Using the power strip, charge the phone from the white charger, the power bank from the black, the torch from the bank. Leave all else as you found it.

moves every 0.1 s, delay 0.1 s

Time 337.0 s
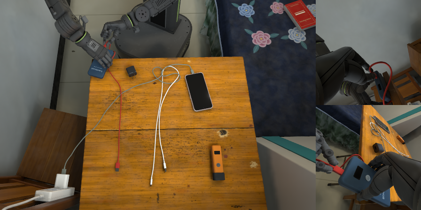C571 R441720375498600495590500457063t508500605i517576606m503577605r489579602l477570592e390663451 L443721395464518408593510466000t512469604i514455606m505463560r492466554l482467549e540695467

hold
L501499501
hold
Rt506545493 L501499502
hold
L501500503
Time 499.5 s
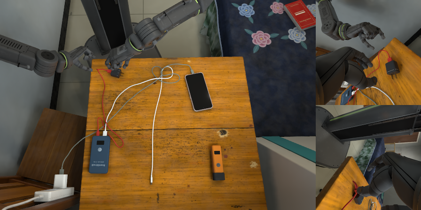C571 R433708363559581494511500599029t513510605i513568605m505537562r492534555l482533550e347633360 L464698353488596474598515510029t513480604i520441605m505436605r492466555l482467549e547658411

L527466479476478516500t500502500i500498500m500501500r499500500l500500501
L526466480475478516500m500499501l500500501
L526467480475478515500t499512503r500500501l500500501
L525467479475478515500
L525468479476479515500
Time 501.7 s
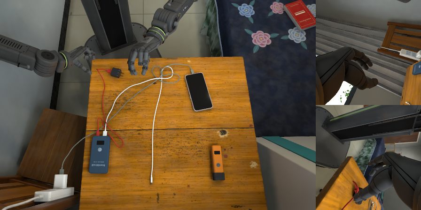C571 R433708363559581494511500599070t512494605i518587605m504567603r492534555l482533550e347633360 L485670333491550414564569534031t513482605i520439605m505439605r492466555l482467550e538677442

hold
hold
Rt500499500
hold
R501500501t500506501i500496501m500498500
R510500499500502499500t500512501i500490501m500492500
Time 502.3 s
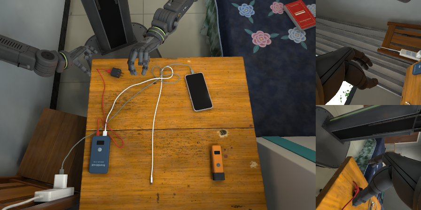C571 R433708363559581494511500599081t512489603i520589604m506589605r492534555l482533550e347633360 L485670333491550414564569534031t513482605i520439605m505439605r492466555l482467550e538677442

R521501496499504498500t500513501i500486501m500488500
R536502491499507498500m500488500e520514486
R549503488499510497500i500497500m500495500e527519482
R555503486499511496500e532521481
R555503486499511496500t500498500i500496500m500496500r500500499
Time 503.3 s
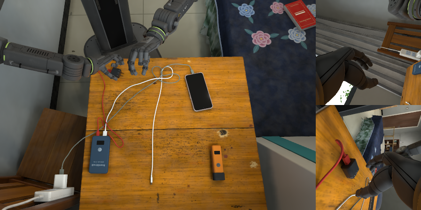C571 R460710355561577482528500596057t512504605i520575605m506574605r492534556l482533550e363644351 L485670333491550414564569534031t513482605i520439605m505439605r492466555l482467550e538677442

Rt500492500i500501500m500502501r500500501l500500501
Rt500486500i501506500m500506501
Ri500503500
R498502502t500503500i500499500m500498500
R492506505t500514499i499493499m500493499r500500499l500500499
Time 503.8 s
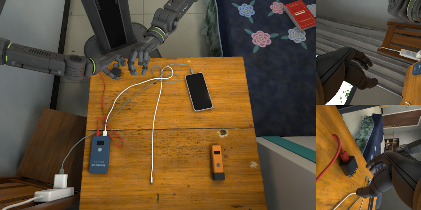C571 R462710355562577481530500595054t513506605i520573606m506573605r492534555l482533550e364645351 L485670333491550414564569534031t513482605i520439605m505439605r492466555l482467550e538677442

R487511508t500503500i500497500m500497500r500500501l501500500
R483516511t500498500r500500501
R483520510l500500501
R487521507
R492518504
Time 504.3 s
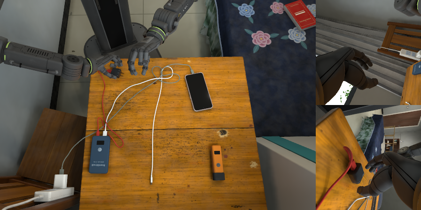C571 R457715357562576481530500595047t513510605i520569606m506569605r492534556l482533550e361646353 L485670333491550414564569534031t513482605i520439605m505439605r492466555l482467550e538677442

hold
hold
hold
hold
Rt500503500i500498500m500498500
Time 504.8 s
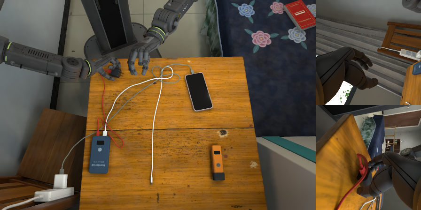C571 R455719358562576481530500595047t513509605i520569606m506569605r492534556l482533550e361647355 L485670333491550414564569534031t513482605i520439605m505439605r492466555l482467550e538677442

Rt500506500i500496500m500495500
Ri500495500
Rt500505500m500495500
Rt500504500i501495500m500495500
Rt500501500i501498500m500499500
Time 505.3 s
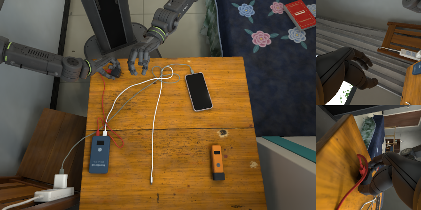C571 R455720358562577481530500595038t513514605i519566606m506565605r492534556l482533550e361647355 L485670333491550414564569534031t513482605i520439605m505439605r492466555l482467550e538677442

Rt501513498i500493499m500494499r500500499l501500499
Rt503532489i499484496m499485494r500500497l501500498
Rt504538483i498480494m499480492
Rt502530488i499485496m499484493l501500498
Rt501521494i499489498m500489497r500500498l501500498
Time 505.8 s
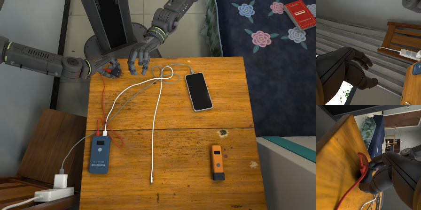C571 R455720358562577481530500595030t513519604i519562605m505562605r492534554l482533549e361647355 L485670333491550414564569534031t513482605i520439605m505439605r492466555l482467550e538677442

Rt500514497i500493499m500492498r500500498
Rt500510498i500495500m500495499r500500498l500500498
Rt500506499i500497500m500496499r500500498l500500498
Rt500504499i500499500m500498499r500500498l500500498
R500495501t500502499i500501499m500499499r500501498l500501499
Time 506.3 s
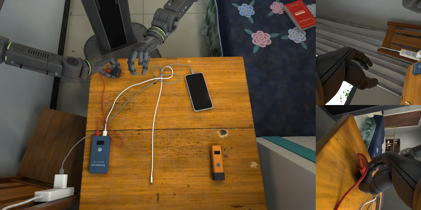C571 R455719358562577481530500595032t513518605i520562605m506562605r492534551l483533546e361647355 L485670333491550414564569534031t513482605i520439605m505439605r492466555l482467550e538677442

R500484501500501500500t500504499i500500499m500498499
R499472498500504500500t500508499i500497500m500495499l500501500
R497463492500509500500t501515497i499493499m499492498r499501500e485476497
R495456486500516500500t502525493i499488498m499487496
R492451480500523500500t503530489i499485496m499484494r500501499l500501499
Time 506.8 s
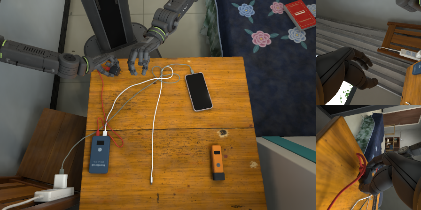C571 R455713357561577479533500594032t513518604i520563605m506562605r492535549l482534545e358643354 L485670333491550414564569533031t513482605i520439605m505439605r492466555l482467550e538677442

R489450475500528500500t503532488i499483496m500482494r500501498
R486453472500530499500t502529489i499484496m500483494
R483458471500531499500t502525492i499487497m499487496l500500499
R481464470500532499500t501519494i499491498m499490497r500501499
R479468468500532499500t501514497i499494499m499492498
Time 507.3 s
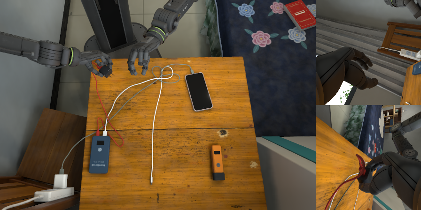C571 R449694347549577458565500576030t513519604i520561605m506561605r491536548l482535543e348630357 L485670333491550414564569533031t513482605i520439605m505439605r492466555l482467550e538677442

R478471468500532499500t501510498i499496500m500494499
R479472468500532499500t500508499i499497500m500496500
R480474470500530500500t500506499i500498500
R482477474499526500500t500505499m500497499r500499501l501500501
R486481479499521500500t500504499i500499499r500499502l501499502
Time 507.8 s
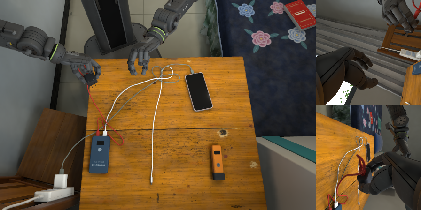C571 R441684334529577443589500545032t513517605i519562606m506562606r492536547l482535543e341623364 L485670333491550414564569533031t513482605i520439605m505439605r492466555l482467550e538677442

R490486485499516500500i500498500r500499503
R494492491t500509499i500497500m500495499l500499502
Rt501516497i499493499m499492498l500500501
Rt502523493i499489497m499488496r500500499l500501499
Rt501520495i499491498m499489497r500501498
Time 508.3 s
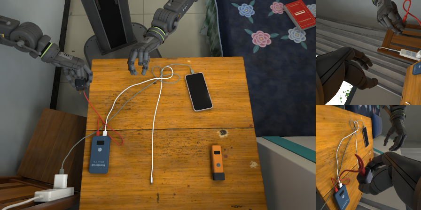C571 R436678327514577437598500522032t513518605i520562606m506562605r492535550l482534546e339620366 L485670333491550414564569534031t513482605i520439605m505439605r492466555l482467550e538677442

Rt501516496i499493498m500492497l500501498
Rt500512497i499494499m500493498r500501498
Rt500510498i500496499m500495498 B499498508
Rt500509499m500495499 B497494522
Rt500512497i500495499m500493498 B494489538
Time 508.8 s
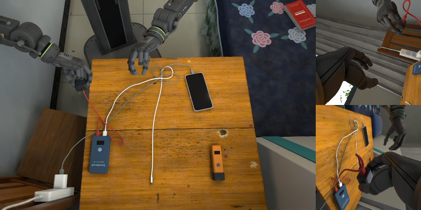C571 R435678326514576437598500522031t513517604i519562605m505561605r492536548l482535543e339620365 L485670333491550414564569534031t513482605i520439605m505439605r492466555l482467550e538677443

Rt501516497i499493499m500492498 B492485551
B490482561
Rt500513497i499494499 B490481567
Rt500509498i500496499m500494498 B490480568
Rt500508499m500495499 B490481566
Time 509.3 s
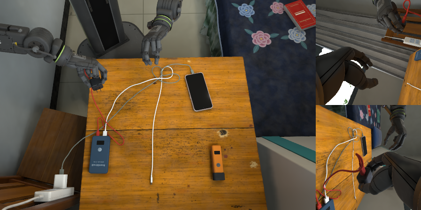C571 R450678328526576441591500541031t513518605i519562605m506562605r492536547l482535543e348620346 L497670344508550414556569546031t513482605i520439605m505439605r492466555l482467550e527677462

Ri500497500 B491483559
Rt500511498i500496500m499494499 B493487548
B495491533
Rt500509498i499497499m500495498 B497495517
Rt500506499m500496499
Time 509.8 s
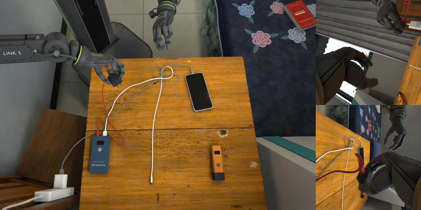C571 R464678331538577448581500559032t513517605i520562606m505562605r492536547l482535543e360620329 L507670356525550417546569556031t513482605i520439605m505439605r492466555l482467550e513677478

Rt500505499i500498500m500497499r500499501l500499501
Rt500508499i500497500m500496499r500499502
Rt500511498i500495500m500494499r500499501
Rm500494498r500500499l501501500
Rl501501499
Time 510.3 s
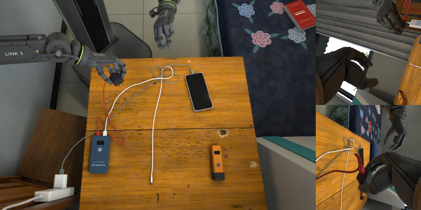C571 R465678331538577448581500559032t513517605i520562606m506562605r492535549l481534544e360620329 L507670357526550418545569557031t513482605i520439605m505439605r492466555l482467550e512677479

Rt500508498i499497499
Rt500507499m500496499
Rt500506499i500498499r500500502l500499501
Rt500509498i500497499l500499502
Rt500513498i500495500m499494499r500500501l500500501
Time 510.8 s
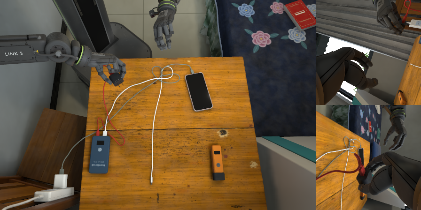C571 R465678331538577448581500559032t513516605i519562605m506561605r492535548l482535543e360620329 L507670357526550418545569557031t513482605i520439605m505439605r492466555l482467550e512677479

Rt501515497i499494499m499493498r499500499l500501499
Rt501516497i499493499m500492498
Rt500513497i499494499r500501498
R500500501t500511498i500495499m500493498l500500499 L500500501
R500504501t500509498i500496499m500495498e500505500 L500504501e500504500
